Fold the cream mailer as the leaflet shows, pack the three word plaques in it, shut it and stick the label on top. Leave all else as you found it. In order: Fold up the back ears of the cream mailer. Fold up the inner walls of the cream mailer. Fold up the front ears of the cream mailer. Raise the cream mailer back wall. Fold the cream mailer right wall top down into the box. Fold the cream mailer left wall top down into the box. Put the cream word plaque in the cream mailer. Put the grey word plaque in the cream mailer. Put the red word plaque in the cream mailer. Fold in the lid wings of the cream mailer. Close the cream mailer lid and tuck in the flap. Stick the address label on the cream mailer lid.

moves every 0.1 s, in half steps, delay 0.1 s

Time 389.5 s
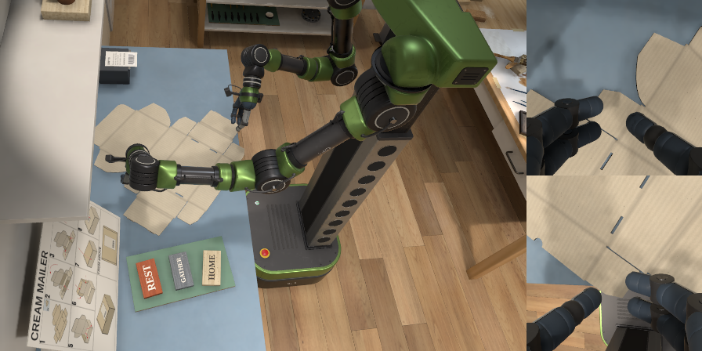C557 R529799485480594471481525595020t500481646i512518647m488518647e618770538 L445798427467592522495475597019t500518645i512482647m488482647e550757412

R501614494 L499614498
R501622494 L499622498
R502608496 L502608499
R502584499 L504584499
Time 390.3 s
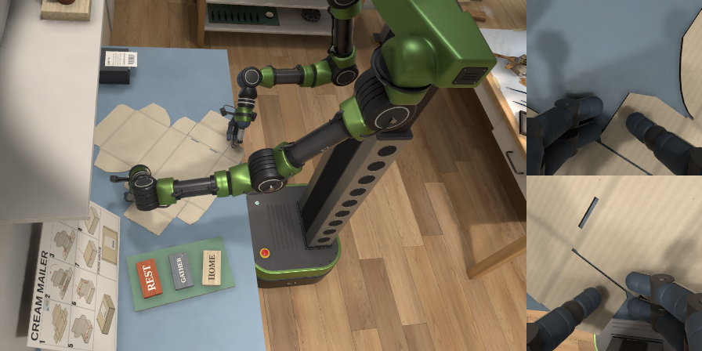C557 R527824485480594471481525595019t500481646i512518647m488517646e619770538 L446824426467592522495475597019t500518645i512482647m488483646e547756411

R453500551500500500500m500502501 L531500478
R448500557m500503501 L536500479
R442500559 L541500478
R439500559m500504502 L544500478m500498500
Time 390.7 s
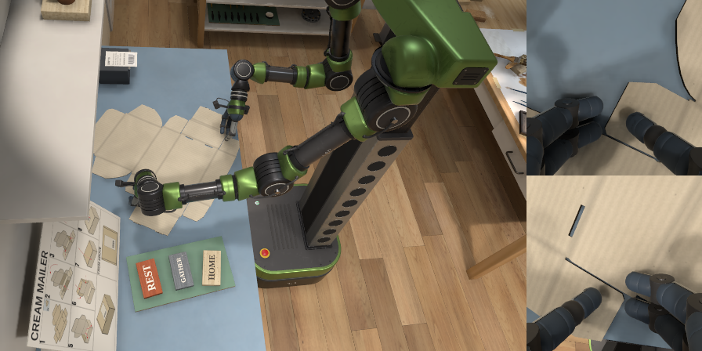C557 R520824493480594471481525595019t500481646i512518647m488515646e614771533 L450824422467592522495475597019t500518645i512482647m488483646e552759411

R437500556m500505502 L546500482
R435500554 L546500484
R433502551m500506502 L547500486
R431502547m500507502 L546500489m500498501
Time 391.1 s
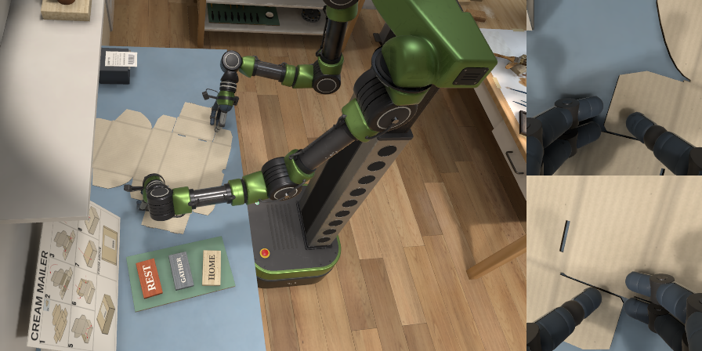C557 R510824502481594471481526595018t500481646i512518647m488515646e605774530 L457824419467592522495475597019t500518645i512482647m488482646e559763410

R433502543m500508502 L544500493
R436500538 L539500496
R445502533m500509503 L535500497
R452498525m500509503 L529500499503500500500
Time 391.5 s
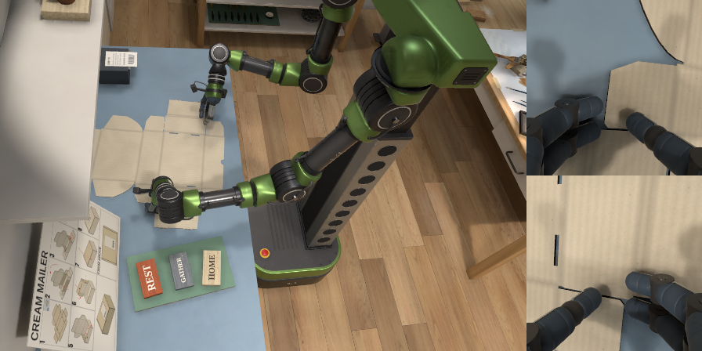C557 R499824509481594471481525595019t500481646i512518647m488516646e594775530 L464824418467592521495476597019t500518645i512482647m488482646e565766411

R458480513499500498500m500509503 L515496494509502496500m500498501
R452462502496500498500 L501494492517504490500
R429462494491498494500 L488490487524506485500
R403472491487498492500m500497499 L482490486528506485500
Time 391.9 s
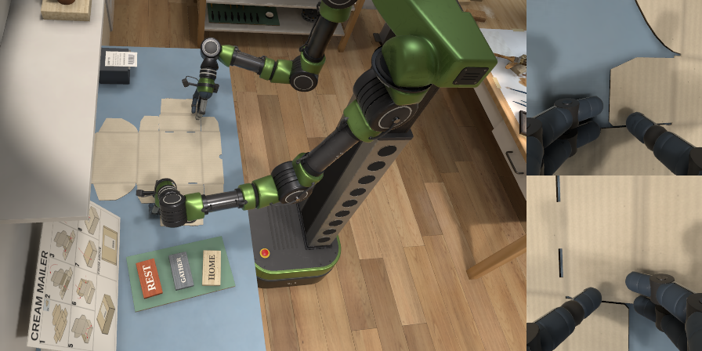C557 R492821511481594470481527594023t500481646i512518647m488524648e585775531 L466824417470592527495471595020t500518645i512482647m488481647e567767410

R383486491483496490500m500494498 L481488484530506483500m500501500
R374494490483496490500 L482488486528506485500
R371496489483496490500 L489488491522504489500
R371496489483496490500 L496492495513502493500
